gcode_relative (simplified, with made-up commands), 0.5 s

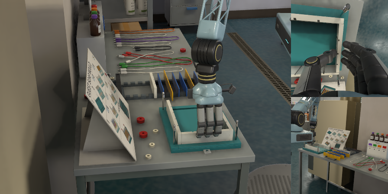R 492 494 953, -3 10 -99, -22 97 11, 13, tips 0 -20 176, 30 17 178, 0 17 179, -30 16 178. Base. Camera 571 1829 1736, 9 -89 -44, -100 -9 -2

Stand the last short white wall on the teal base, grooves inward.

G91 G1 X23.1 Y-47.3 Z54.9 A-0.4 B-0.4 C-8.9 S14.3
M100 (thumb) 0.0 1.0 -0.3
M100 (index) 0.0 -1.1 0.0
M100 (middle) 0.0 0.2 -1.0
M100 (ring) 0.0 0.2 0.0
